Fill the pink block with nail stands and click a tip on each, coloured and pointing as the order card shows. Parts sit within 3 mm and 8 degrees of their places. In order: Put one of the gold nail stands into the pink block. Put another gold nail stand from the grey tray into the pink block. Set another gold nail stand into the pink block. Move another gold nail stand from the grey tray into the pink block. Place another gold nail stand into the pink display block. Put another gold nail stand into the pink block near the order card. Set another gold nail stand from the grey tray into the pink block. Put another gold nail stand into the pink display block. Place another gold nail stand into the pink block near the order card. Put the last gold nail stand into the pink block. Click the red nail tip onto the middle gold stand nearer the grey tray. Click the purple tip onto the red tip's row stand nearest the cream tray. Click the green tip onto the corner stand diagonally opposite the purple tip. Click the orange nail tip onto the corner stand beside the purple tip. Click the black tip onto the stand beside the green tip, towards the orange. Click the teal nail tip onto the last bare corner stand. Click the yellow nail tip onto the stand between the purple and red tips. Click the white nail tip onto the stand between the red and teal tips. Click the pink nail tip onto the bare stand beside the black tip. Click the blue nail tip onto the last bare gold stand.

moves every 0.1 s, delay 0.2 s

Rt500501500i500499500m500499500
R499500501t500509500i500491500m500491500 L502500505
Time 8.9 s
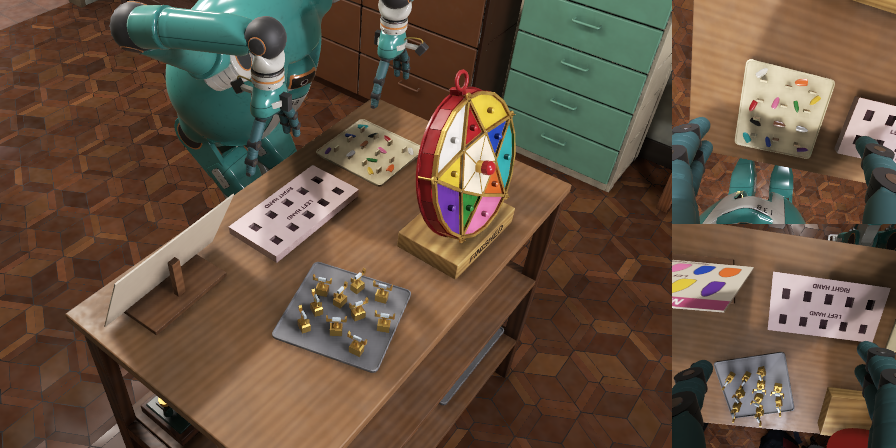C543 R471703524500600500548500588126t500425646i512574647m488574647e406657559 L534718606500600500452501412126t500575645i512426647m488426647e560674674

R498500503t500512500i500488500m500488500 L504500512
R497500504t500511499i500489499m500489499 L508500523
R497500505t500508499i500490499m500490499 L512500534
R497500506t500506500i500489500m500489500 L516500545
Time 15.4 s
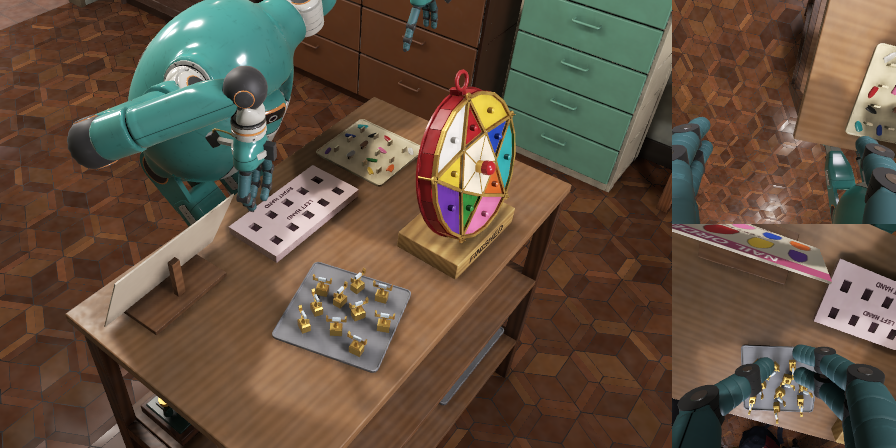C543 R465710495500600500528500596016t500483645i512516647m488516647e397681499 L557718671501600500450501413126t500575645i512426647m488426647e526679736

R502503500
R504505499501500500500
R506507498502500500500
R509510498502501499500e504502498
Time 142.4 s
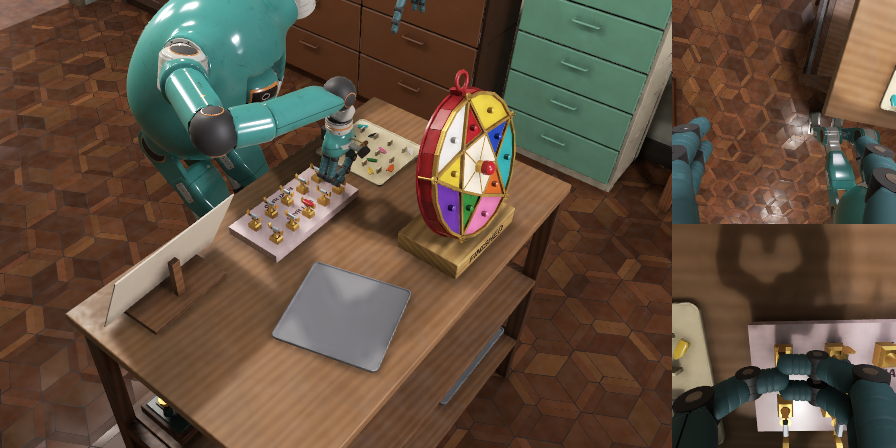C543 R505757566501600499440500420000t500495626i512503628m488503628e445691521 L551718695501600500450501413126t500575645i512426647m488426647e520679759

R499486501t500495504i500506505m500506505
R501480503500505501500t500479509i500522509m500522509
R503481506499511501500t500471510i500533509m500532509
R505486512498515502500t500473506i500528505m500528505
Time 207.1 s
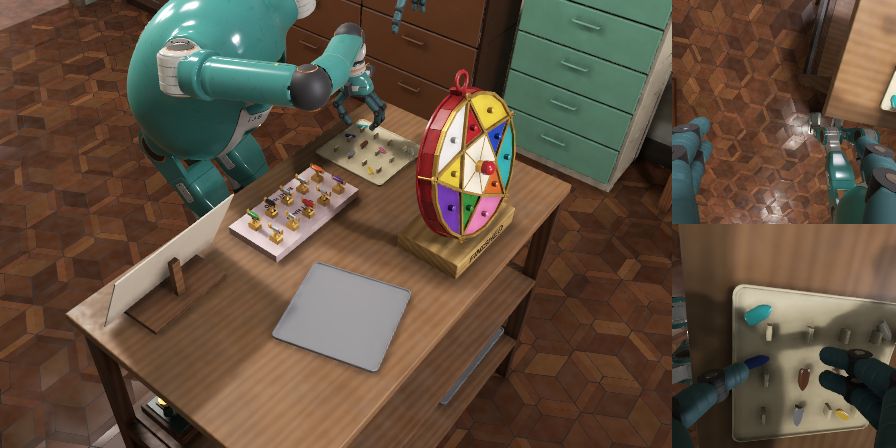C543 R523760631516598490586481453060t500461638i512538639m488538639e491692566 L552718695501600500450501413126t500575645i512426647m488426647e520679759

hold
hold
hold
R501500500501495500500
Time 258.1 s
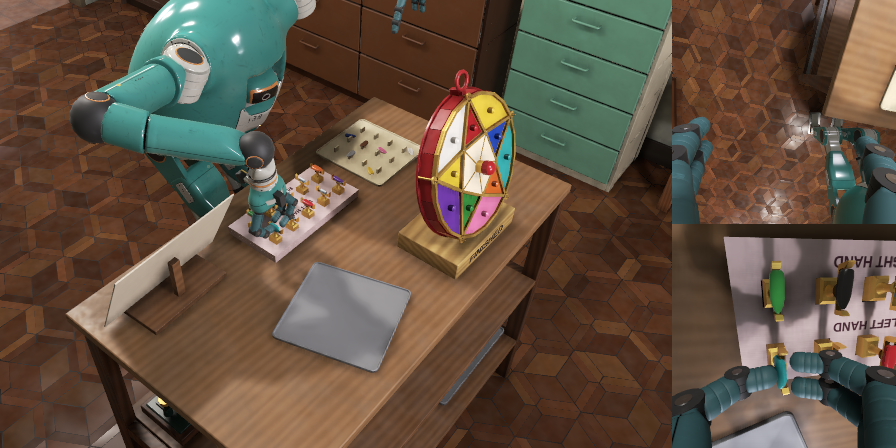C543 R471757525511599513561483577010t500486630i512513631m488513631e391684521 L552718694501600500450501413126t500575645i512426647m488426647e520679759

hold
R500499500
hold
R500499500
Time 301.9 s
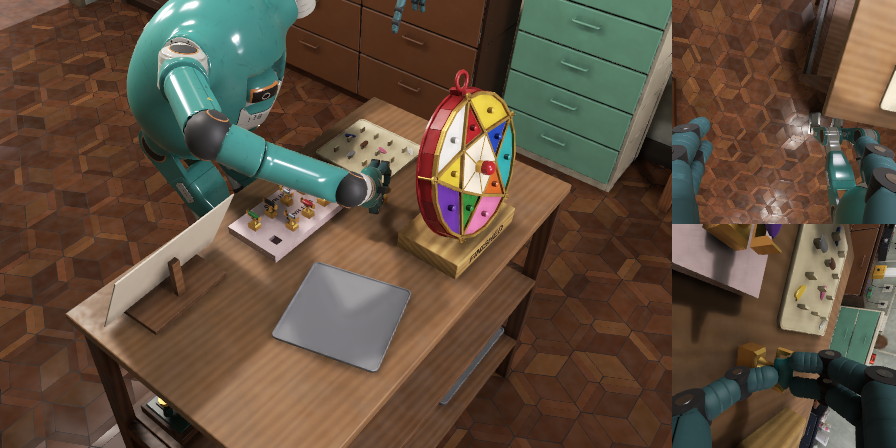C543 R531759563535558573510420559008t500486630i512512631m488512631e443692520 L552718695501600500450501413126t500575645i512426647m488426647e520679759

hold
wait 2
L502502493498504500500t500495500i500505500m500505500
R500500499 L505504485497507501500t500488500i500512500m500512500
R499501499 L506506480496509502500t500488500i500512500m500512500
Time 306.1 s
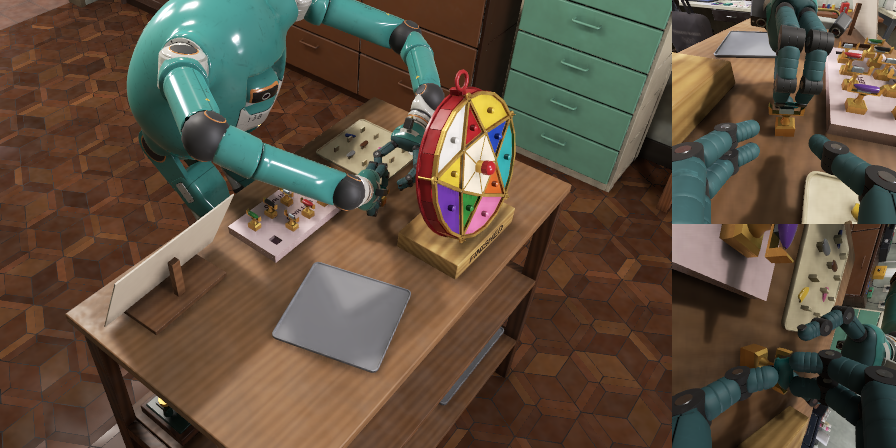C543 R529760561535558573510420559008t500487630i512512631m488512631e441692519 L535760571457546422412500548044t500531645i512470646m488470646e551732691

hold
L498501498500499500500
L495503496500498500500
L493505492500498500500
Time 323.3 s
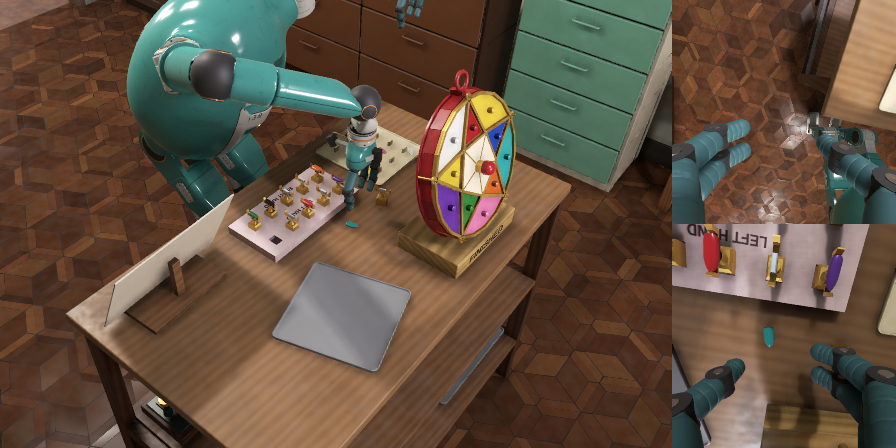C543 R517749546500600500546500589050t500460646i512526647m488527647e448666530 L552718694500600500451500413060t500539645i512462646m488462646e520678759

R505501506t500513500i500495500m500495500
R505501506t500513500i500496500m500496500
R506501507500499500500t500504500i500498500m500498500
R506502507t500510496i500490497m500490497
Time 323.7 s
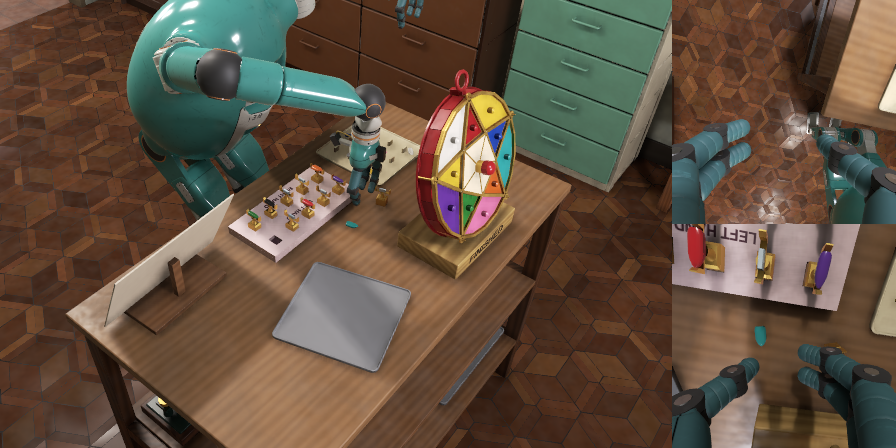C543 R519750548500600500545500589030t500473646i512520647m488519647e451666532 L552718694500600500451500413060t500539645i512462646m488462646e520678759

R506502507t500505500i500499500m500499500
R506501507t500511497i500493498m500493498
R506501506500499500500t500521491i500485494m500486494
R505502506t500499501i500503501m500503501
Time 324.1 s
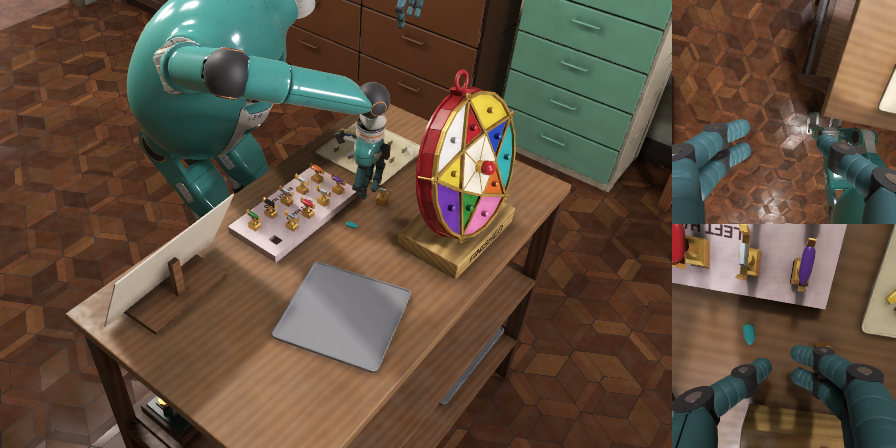C543 R522751551500600500544500590015t500482645i512514646m488514646e454666533 L552718694500600500451500413060t500539645i512462646m488462646e520678759

R505502506500499500500
R505501506
R505501506
R505501505500499500500
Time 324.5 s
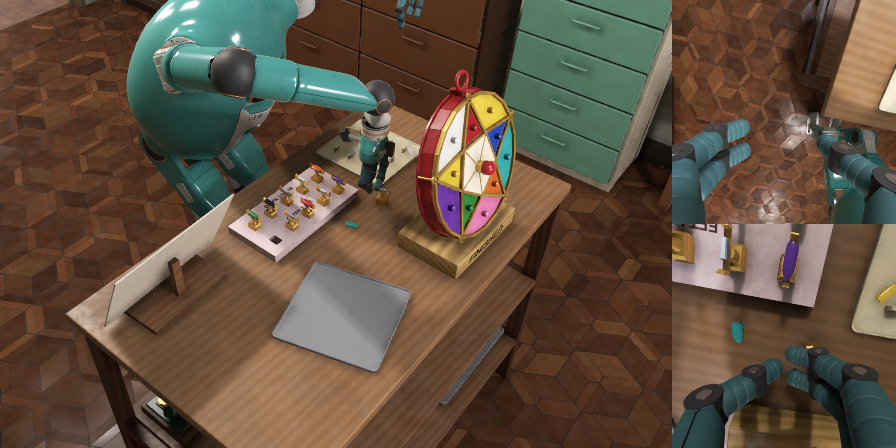C543 R524751554500600500543500590012t500485645i512514646m488514646e457667535 L552718694500600500451500413060t500539645i512462646m488462646e520678759

R505501505
R504501505
R504501505
R504501504
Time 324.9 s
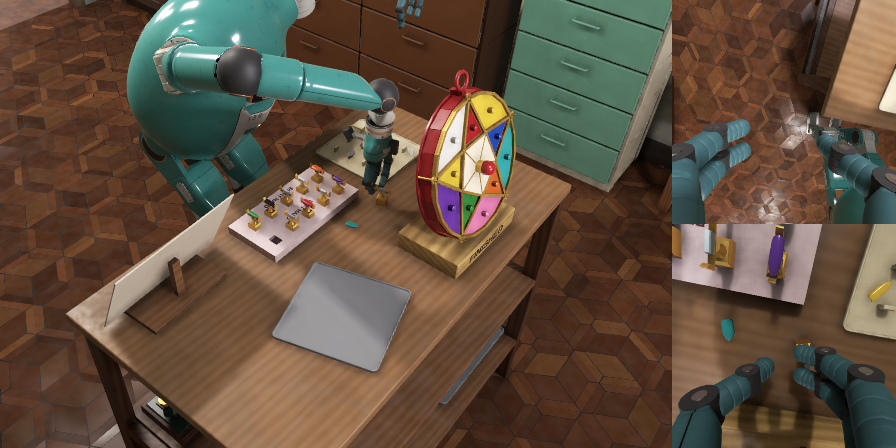C543 R526752557500600500542500591017t500483645i512516647m488516647e459667536 L552718694500600500451500413060t500539645i512462646m488462646e520678759

R504501504500499500500
R503501503
R503501503
R503501503
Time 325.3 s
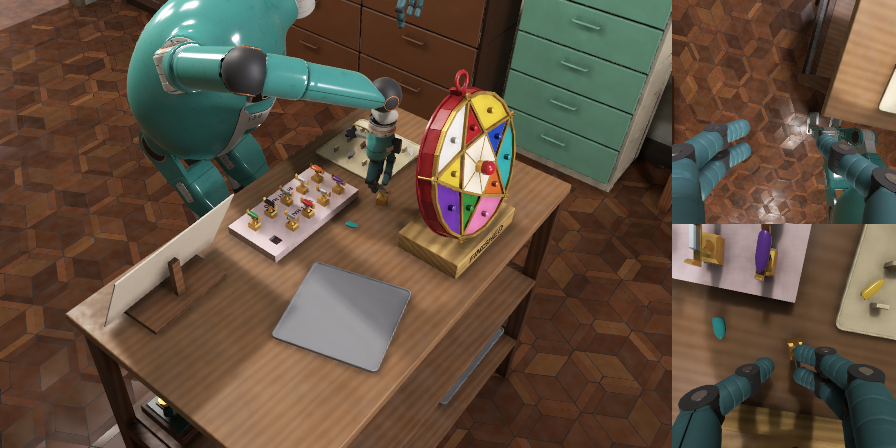C543 R528752558500600500542500591017t500483645i512516647m488516647e461668537 L552718694500600500451500413060t500539645i512462646m488462646e520678759

R502501503
R502500503500499500500
R502500502
R502500502
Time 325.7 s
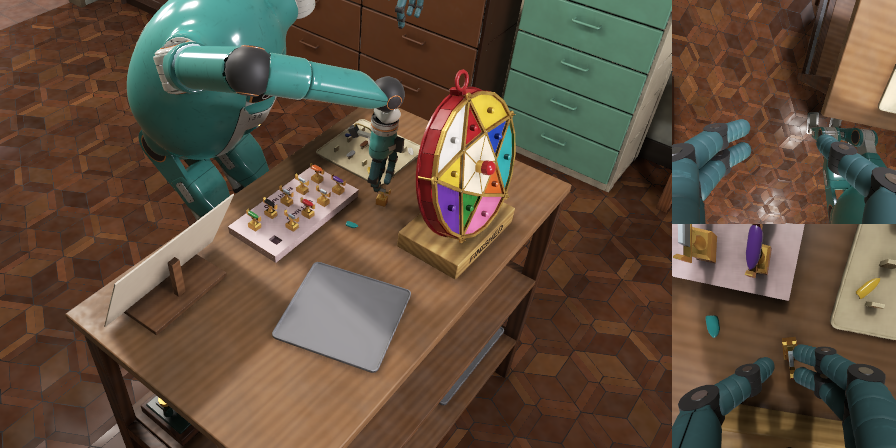C543 R529752560500600500541500591017t500483645i512516647m488516647e462668538 L552718694500600500451500413060t500539645i512462646m488462646e520678759

hold
R501501501
hold
R500500500
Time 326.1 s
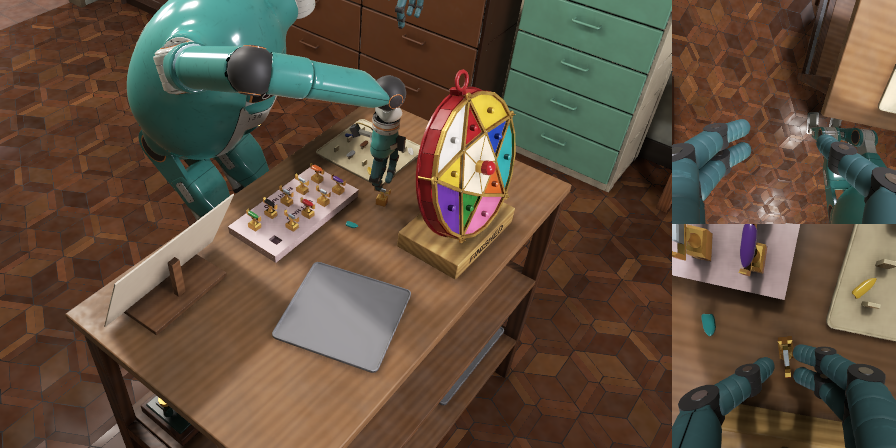C543 R530753560500600500541500591017t500483645i512516647m488516647e463668539 L552718694500600500451500413060t500539645i512462646m488462646e520678759

hold
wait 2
R502506500500497500500t500504500i500496500m500496500
R504512500500494500500t500505500i500495500m500495500
R503513500500495500500t500505500i500495500m500495500
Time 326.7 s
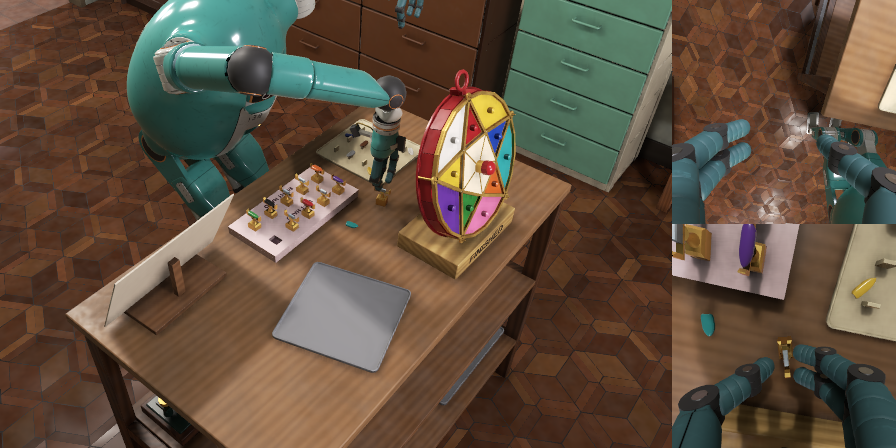C543 R530753560500600500539500592015t500483646i512516647m488516647e463669539 L552718694500600500451500413060t500539645i512462646m488462646e520678759

R501511500t500505500i500495500m500495500
R500507500t500505500i500495500m500495500
Rt500505500i500495500m500495500
Rt500501500i500499500m500499500
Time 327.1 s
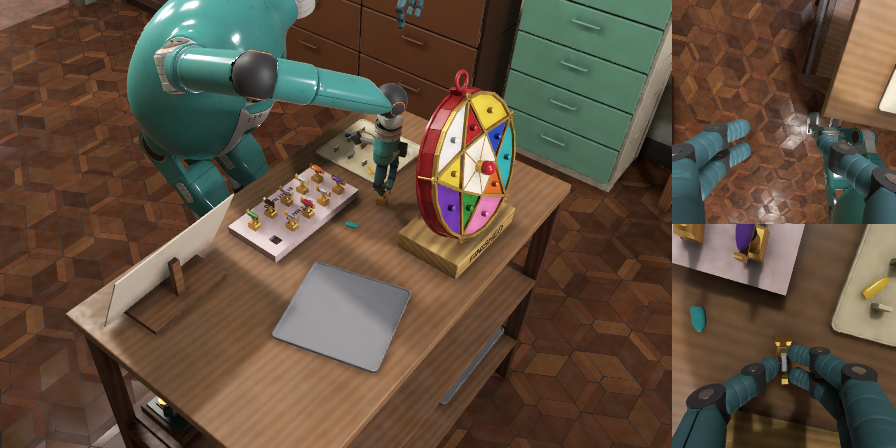C543 R531758560500600500535500594004t500489646i512510647m488510647e465671539 L552718694500600500451500413060t500539645i512462646m488462646e520678759

Rt500504497i500497498m500497498
Rt500506497i500496498m500496498
hold
Ri500495498m500495498
Rt500507497
Rt500508497i500494498m500494498
R499498500
R496491498500501500500
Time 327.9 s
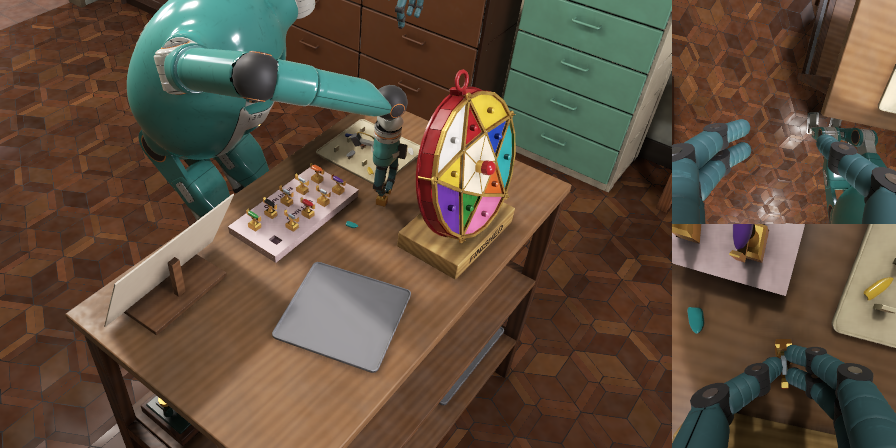C543 R531758560500600500535500594001t500491645i512509646m488508646e465671539 L552718694500600500451500413060t500539645i512462646m488462646e520678759

R492482495500502500500t500508496i500493497m500493497
R481474488500504500500e476482492
R469470480500505500500
R458471473500506500500
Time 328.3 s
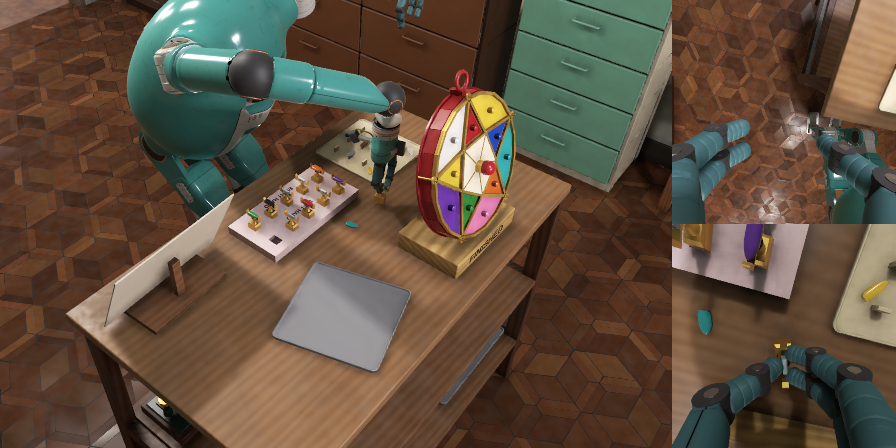C543 R526751558500600500538500592000t500491645i512509647m488508647e459667537 L552718694500600500451500413060t500539645i512462646m488462646e520678759

R452474469500507500500
R449479468500507500500e441500477
R448484468500507501500e441510478
R447489466499507501500e440521479
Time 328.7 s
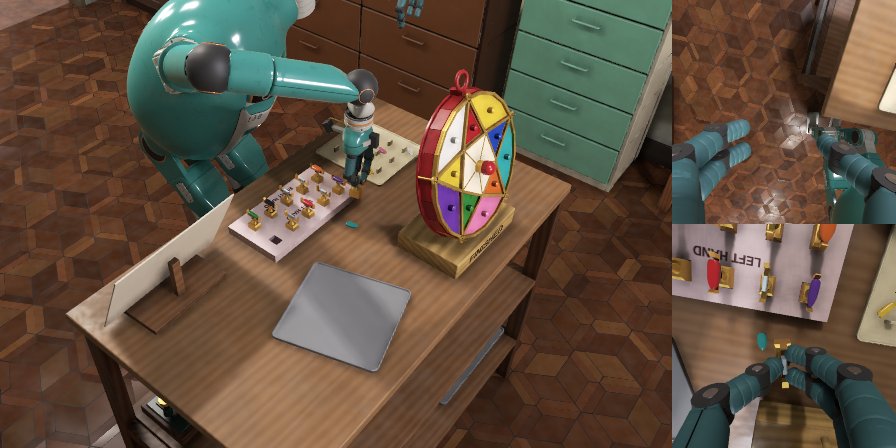C543 R509741547501600500546499589000t500491645i512509647m488508647e435663527 L552718694500600499451500413060t500539645i512462646m488462646e520678759

R446494465499507501500e440522485
R447504466500507501500 L500500500501499500500
R452513470500507501500
R464523477500506501500 L500500500500500500500
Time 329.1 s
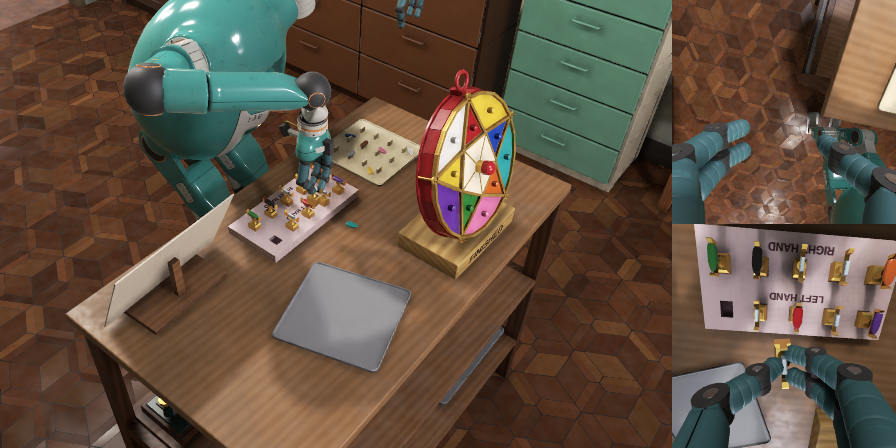C543 R483737531501600500556500583000t500491645i512509647m488508647e408672521 L552718694500600500452500412060t500539645i512462646m488462646e520678759

R478527486500504500500
R489524493
R496516497499501501500
R500507499
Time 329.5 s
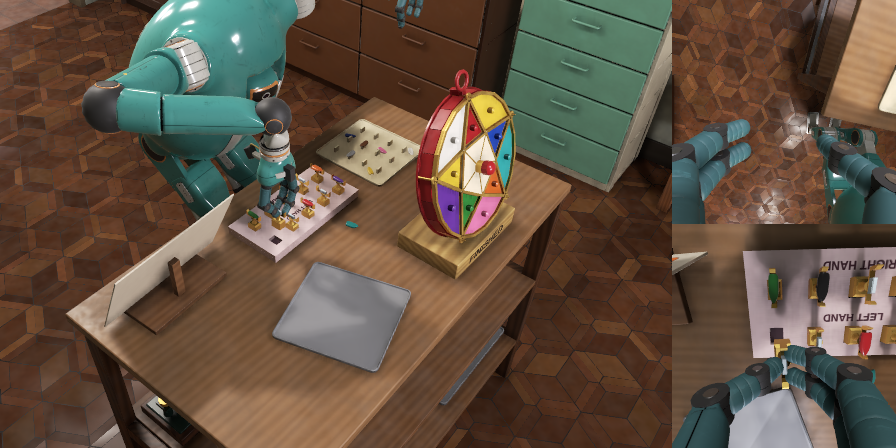C543 R471747524500600500562500579000t500491645i512508647m488508647e396679521 L552718694500600500452500412060t500539645i512462646m488462646e520678759

R501502501
hold
R500500500
hold
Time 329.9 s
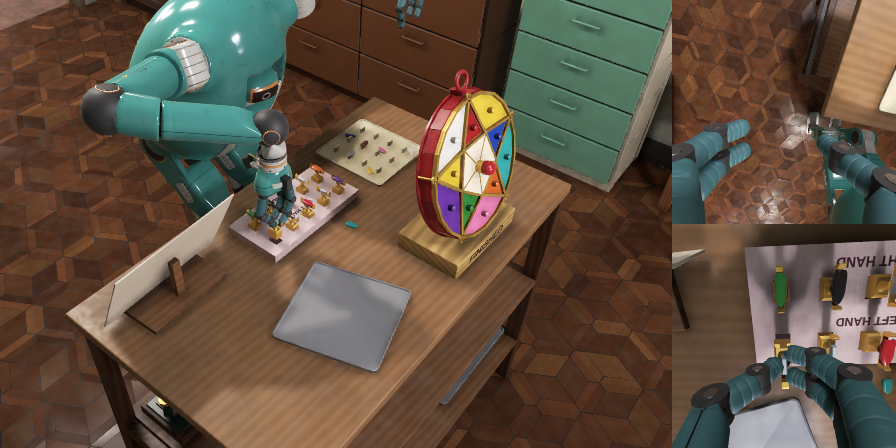C543 R471750524499600499562501579000t500491645i512509647m488508647e397679521 L552718694500600500452500412060t500539645i512462646m488462646e520678759

hold
hold
R501499500
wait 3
R499503499503500498500
R498507498505500497500
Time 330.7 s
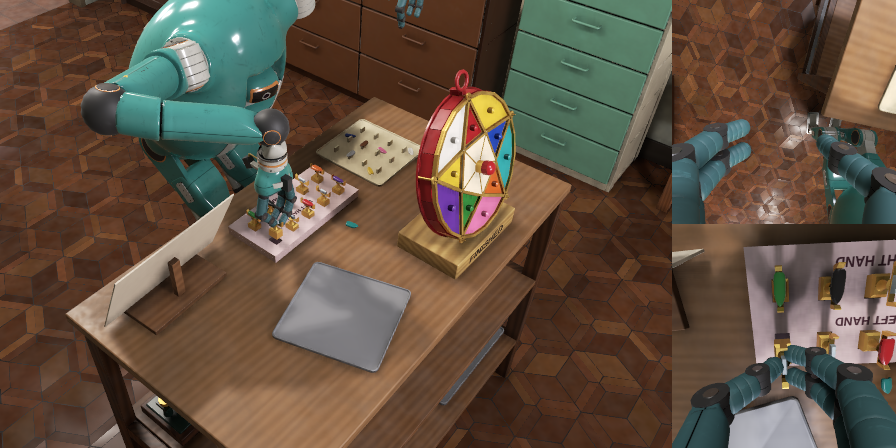C543 R471750524500600500562501578000t500491645i512509647m488508647e397679521 L552718694500600500452500412060t500539645i512462646m488462646e520678759

R498508498503500498500
R500507500
R500506501
R500506500
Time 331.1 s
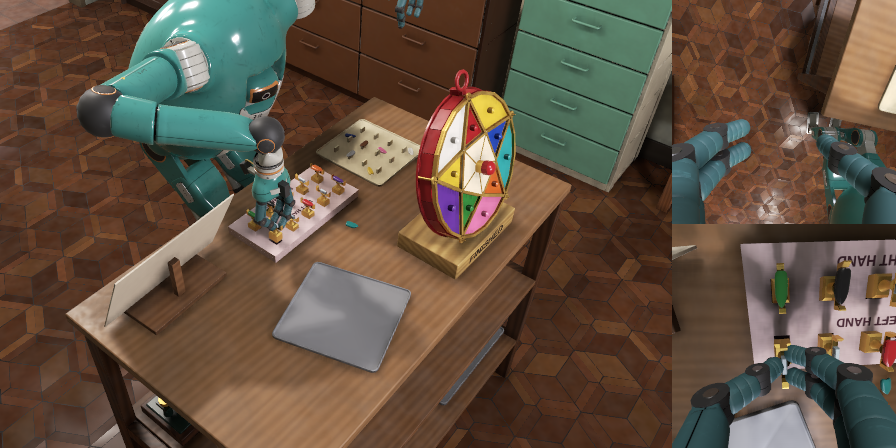C543 R471753524503600504562495578000t500491645i512509647m488508647e395680521 L552718694500600500452500412060t500539645i512462646m488462646e520678759

R500506500
R500505500
hold
R500501500
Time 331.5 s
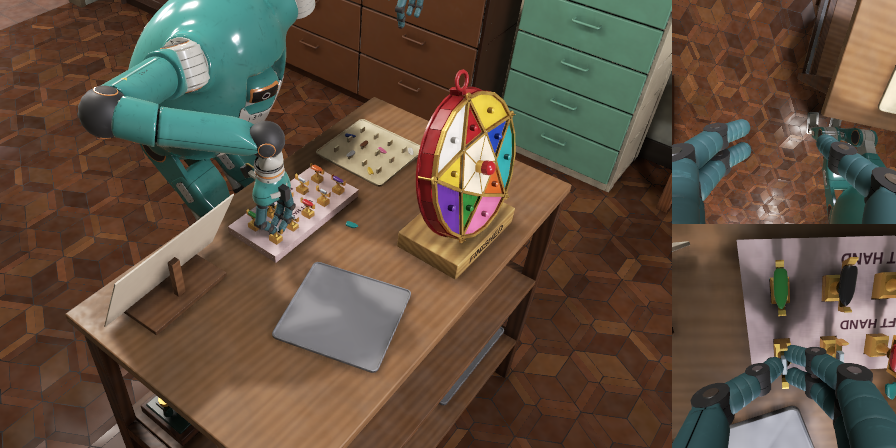C543 R471755524503600504562495578000t500491645i512508646m488508647e396680521 L552718694500600500452500412060t500539645i512462646m488462646e520678759

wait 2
Rt500504499i500496499m500496499
Rt500501500i500500501m500500501
Rt500499500i500502500m500502500
Rt500497499i500503499m500503499
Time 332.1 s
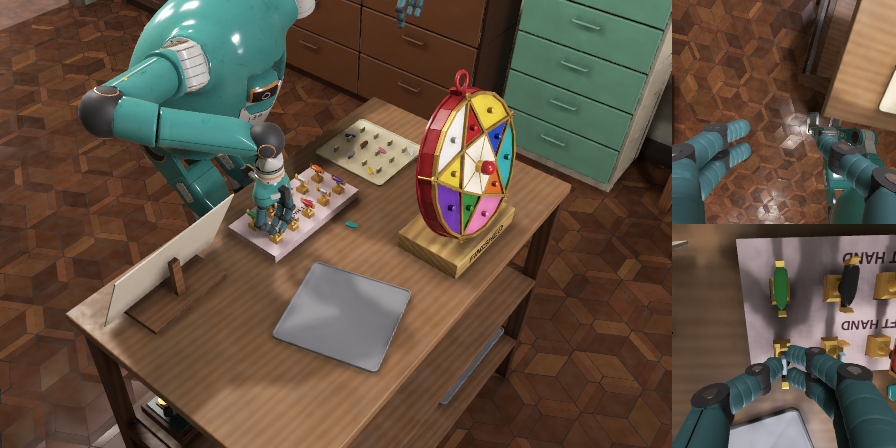C543 R471755524503600504562495578001t500490645i512509647m488509647e396680521 L552718694500600500452500412060t500539645i512462646m488462646e520678759

Rt500496499i500504499m500504499
Rt500491500i500508500m500508500
Rt500488500i500512500m500512500
hold
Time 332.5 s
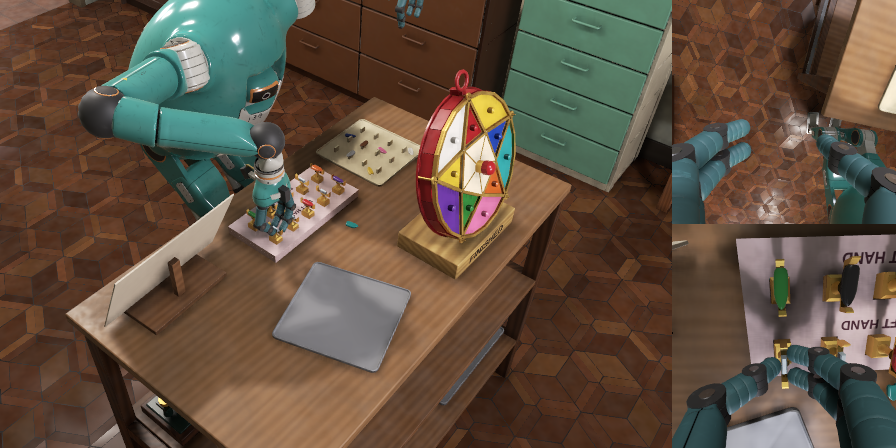C543 R471755524503600504562495578011t500486645i512513646m488513646e396680521 L552718694500600500452500412060t500539645i512462646m488462646e520678759

Rt500495500i500506500m500506500
hold
hold
hold
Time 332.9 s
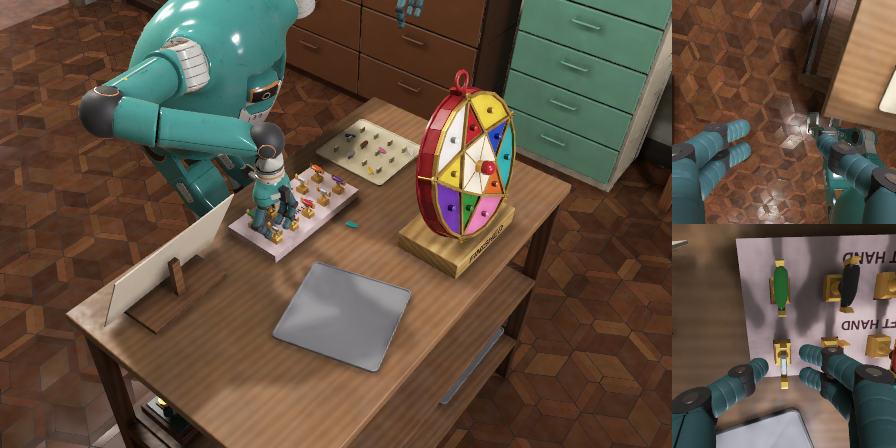C543 R471755524503600504562495578029t500477645i512523646m488522646e396680521 L552718694500600500452500412060t500539645i512462646m488462646e520678759

R500498500
R500494500
R500491500500497500500
R500491500500492500500
R501491500500485500500
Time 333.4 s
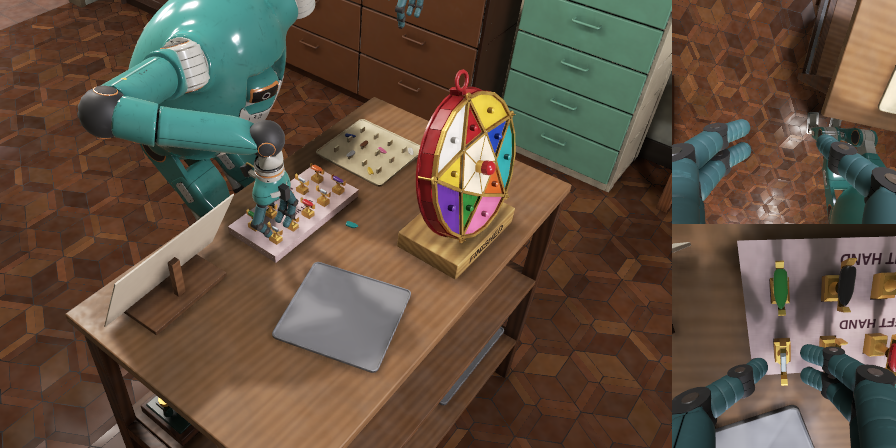C543 R471753524502600504560495580029t500477645i512523646m488523646e396680521 L552718694500600500452500412060t500539645i512462646m488462646e520678759

R502489500500477500500
R504488502500470500500
R505489503499464500500
R507491503499461500500
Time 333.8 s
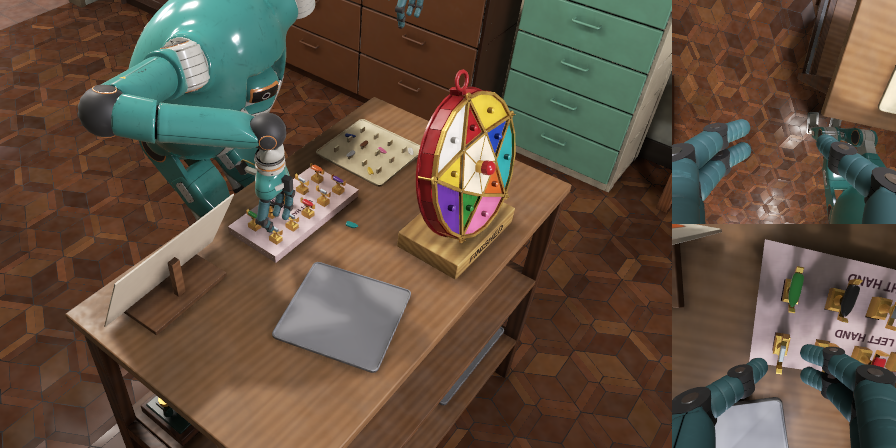C543 R471748524501600505531495595029t500477645i512523646m488523646e396680521 L552718694500600500452500412060t500539645i512462646m488462646e520678759

R510493504499461500500e513491500
R512495505499461500500
R514496506499461500500
R514498507500461500500
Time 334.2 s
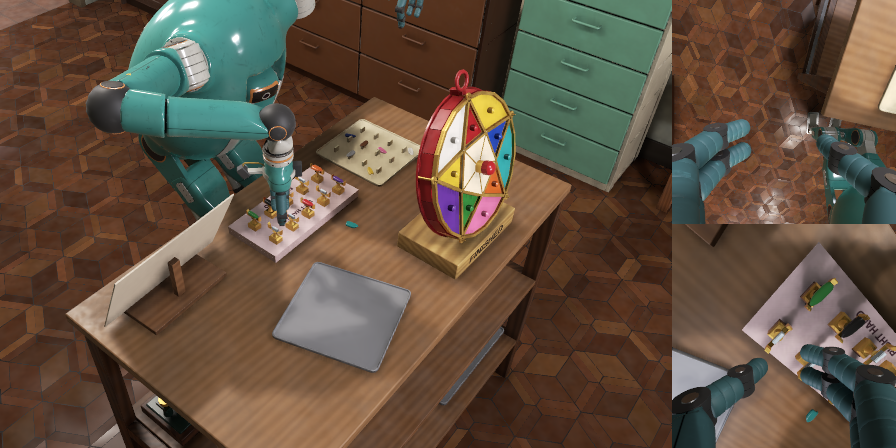C543 R476745526499600503466497594029t500477645i512523646m488523646e402676520 L552718695500600500452500412060t500539645i512462646m488462646e520678759

R515498507500460499500
R517499507499460499500
R518500508499461499500e521492502
R518501508500461500500
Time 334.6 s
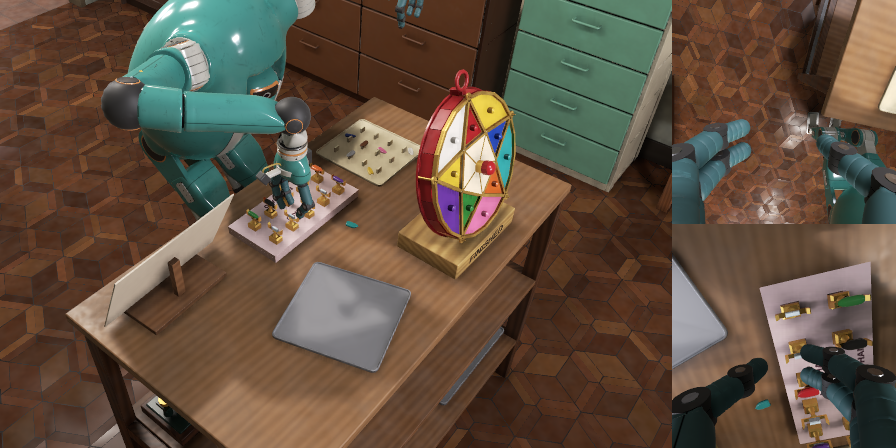C543 R483744529498600501419498558029t500477645i512523646m488523646e410675520 L552718694500600500452500412060t500539645i512462646m488462646e520678759

R519500509500461499500
R520502509500461499500
R521503509500460499500
R521503509500460499500e522497503
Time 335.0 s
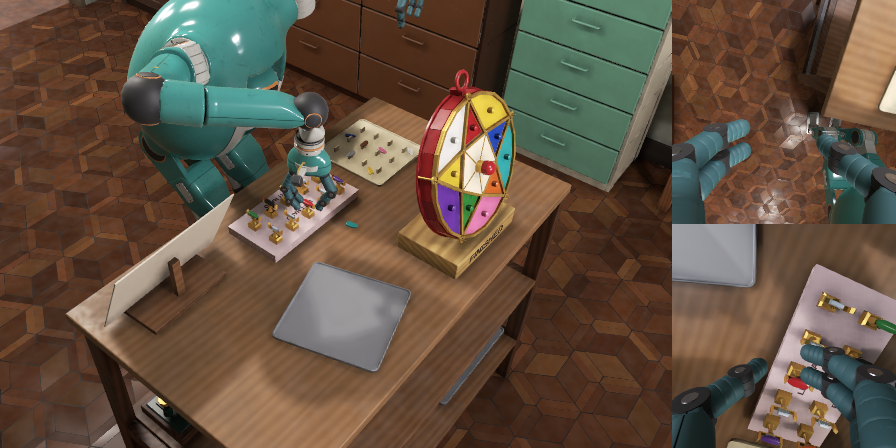C543 R491745532498600500401498510029t500477645i512523646m488523646e419673520 L552718694500600500452500412060t500539645i512462646m488462646e520679759

R521502509500461499500
R522503509500461499500
R522504510500461499500
R521504509500462499500
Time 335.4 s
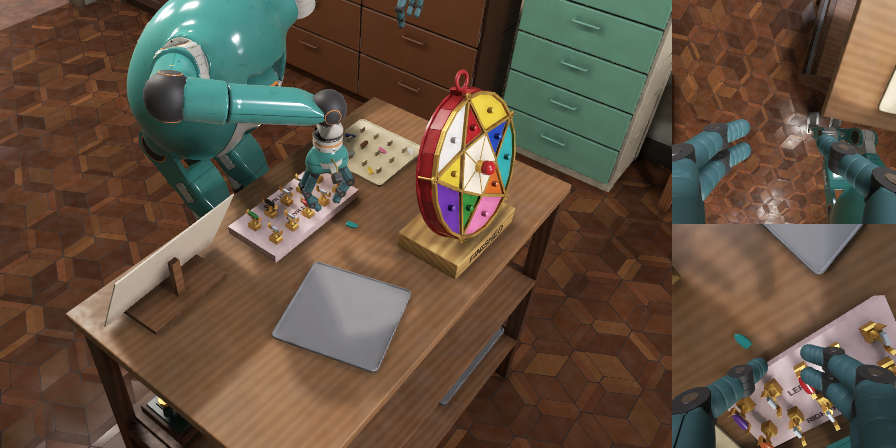C543 R500746536499600500412499452029t500477645i512523646m488523646e429672522 L552718695500600500452500412060t500539645i512462646m488462646e520678759

R520504509500464499500e519502504
R519504508500471500500e519501505
R517503507500482500500e517501505
R512503506501492500500
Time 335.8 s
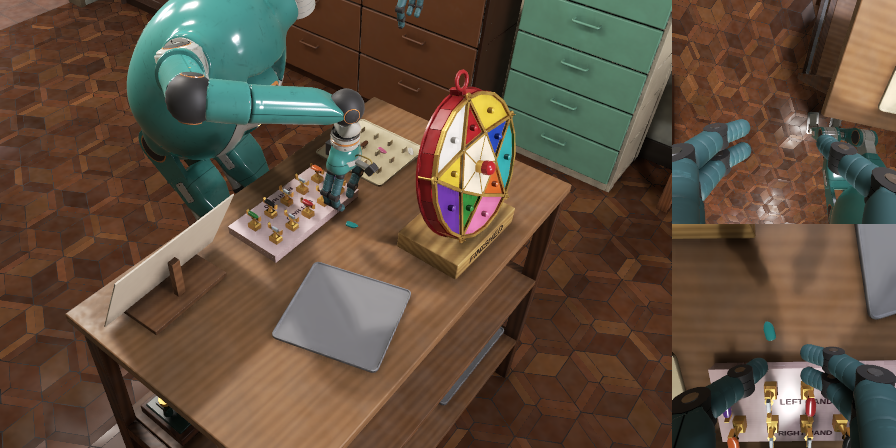C543 R510748540500600500451499413029t500477645i512523646m488523646e438673523 L552718694500600500452500412060t500539645i512462646m488462646e520678759

hold
R501500500500499499500
hold
hold
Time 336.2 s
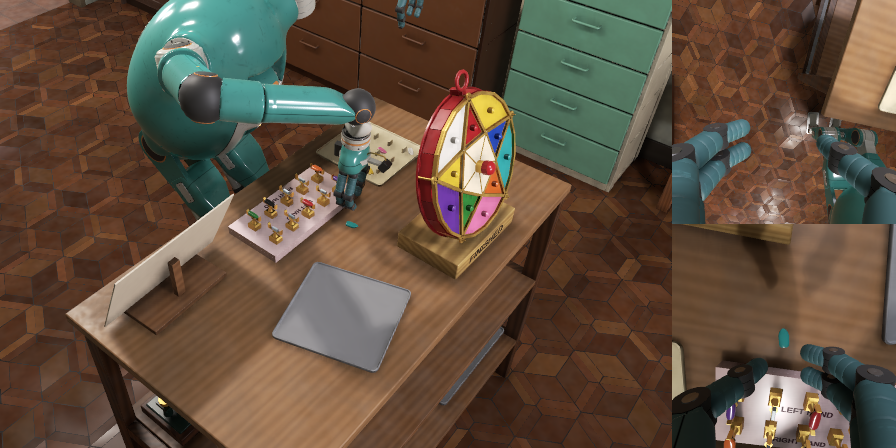C543 R513748541500600500455500411029t500477645i512523646m488523646e441674524 L552718694500600500452500412060t500539645i512462646m488462646e520678759

Rt500497501i500503501m500503501
Rt500485505i500515504m500515504
Rt500467505i500530504m500530504
Rt500461501i500543500m500543500
Rt500466497i500535497m500535497
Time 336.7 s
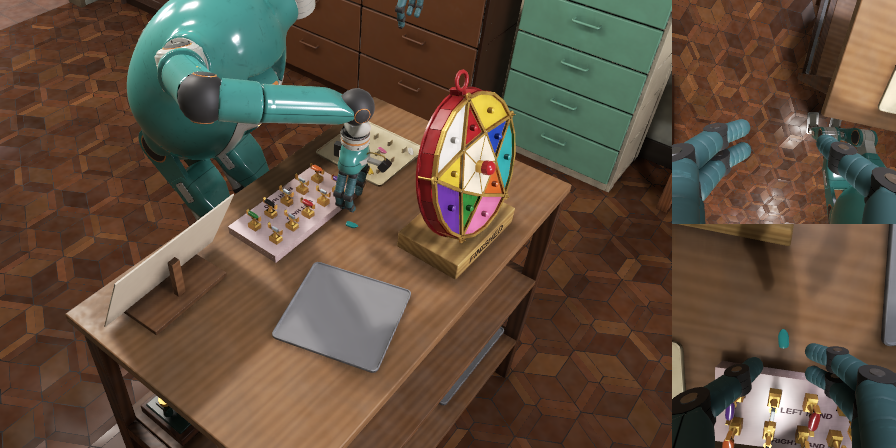C543 R513748541500600500455500411059t500461650i512537650m488537650e441674524 L552718694500600500452500412060t500539645i512462646m488462646e520678759

Rt500478495i500522495m500523495
Rt500488496m500510497
Rt500495498
hold
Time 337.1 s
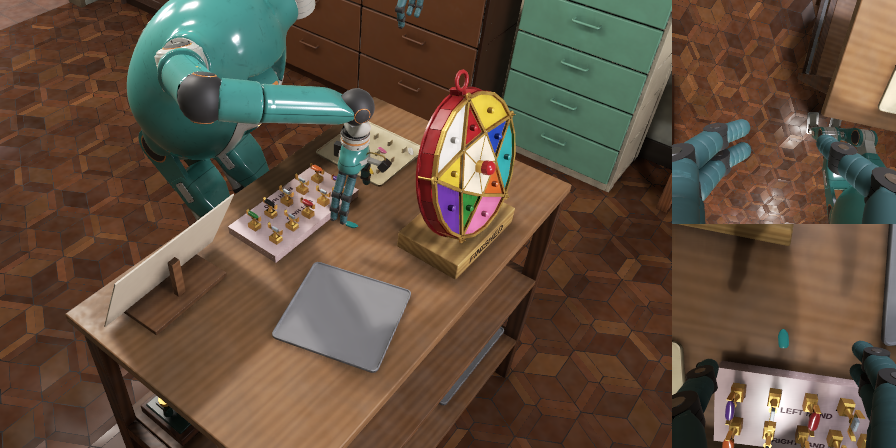C543 R513748541500600500455500411126t500426646i512573647m488573647e441674524 L552718694500600500452500412060t500539645i512462646m488462646e520678759

Rt500509500i500492500m500492500
R500501500t500513500i500487500m500488500
R500502500t500511500i500488500m500489500
R500503500t500508499i500489499m500490499
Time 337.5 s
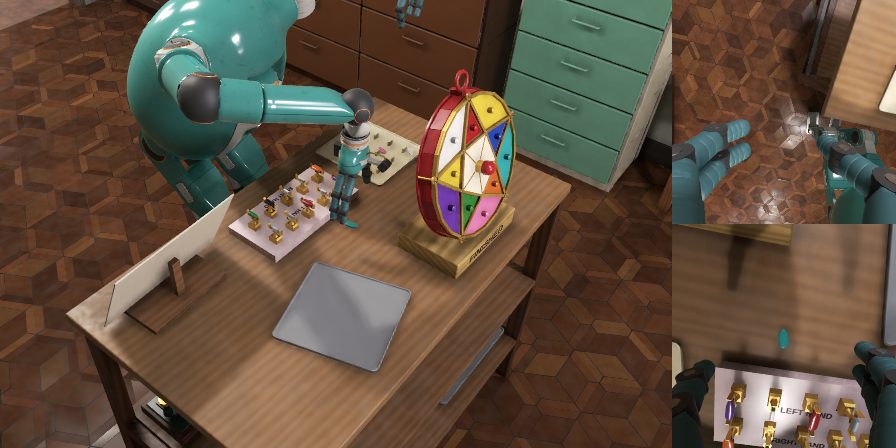C543 R513749541500600500455500411111t500435646i512563647m488564647e441674524 L552718694500600500452500412060t500539645i512462646m488462646e520678759

R500503500t500506500i500488500m500490500
R500503500t500506500i500488500m500489500
R500503500t500506500i500487498m500489500
R500504500t500507500i500488493m500489498
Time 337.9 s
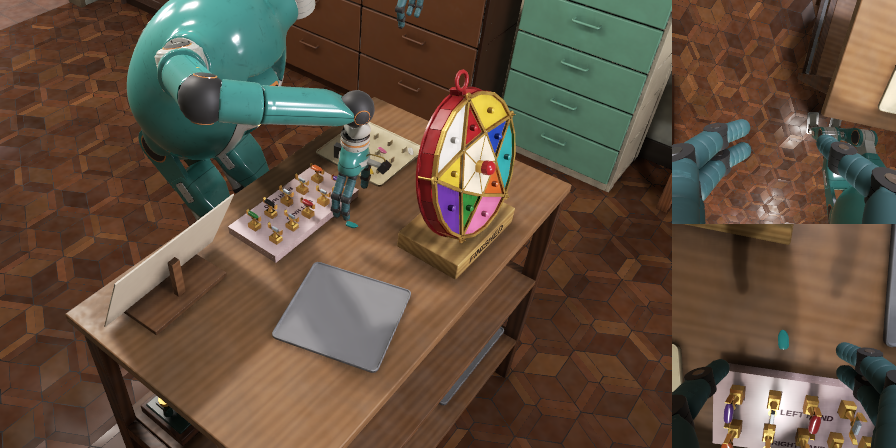C543 R513750541500600500455500411090t500443646i512549646m488552647e441675524 L552718694500600500452500412060t500539645i512462646m488462646e520678759

R500504500t500508499i500487487m500489492
R500504500t500509500i500488487m500488487
R500504500t500509496i500489491m500488486
R500505500t500509492i500490496m500489491
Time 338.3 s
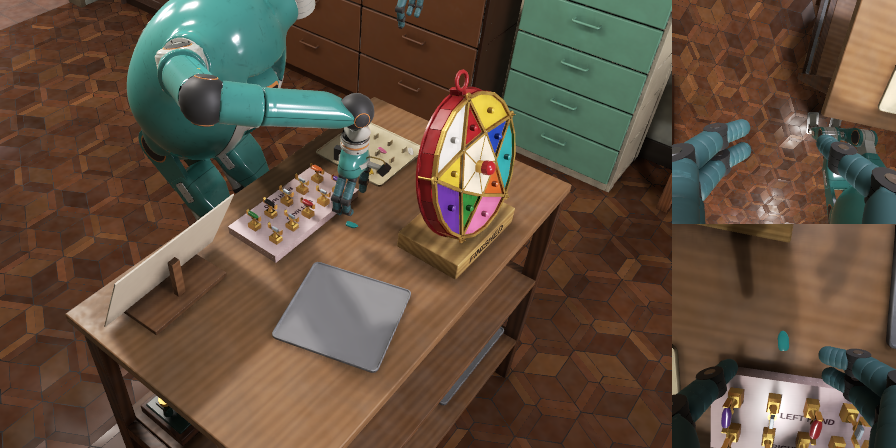C543 R513752541500600500455500411067t500452645i512533635m488537639e442675524 L552718694500600500452500412060t500539645i512462646m488462646e520678759

R500505500t500509489i500491499m500490496
R500505500t500512488i500494500m500490499
R500505500t500510492i500495500m500495500
R500506500t500508495i500495500m500495500
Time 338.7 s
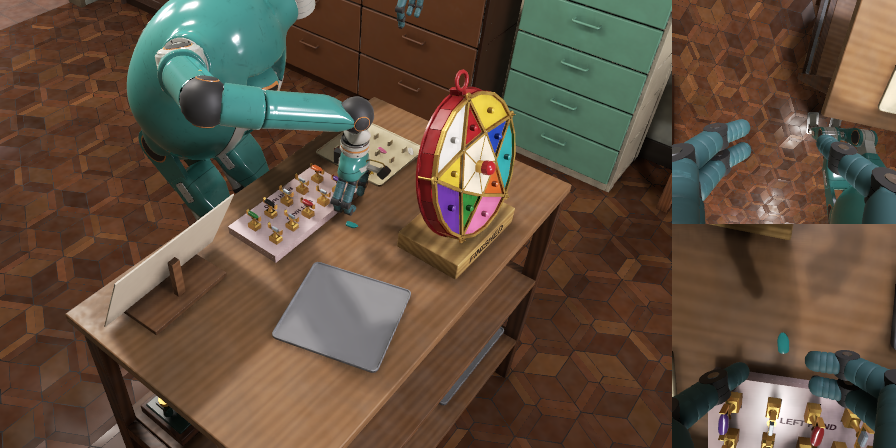C543 R513754541500600500455500411041t500465634i512523631m488524631e442676524 L552718694500600500452500412060t500539645i512462646m488462646e520678759

R500506500t500506499m500496500
R500506500t500505500
R500506500t500505500m500500499
R500506500t500508497i500495498m500496498
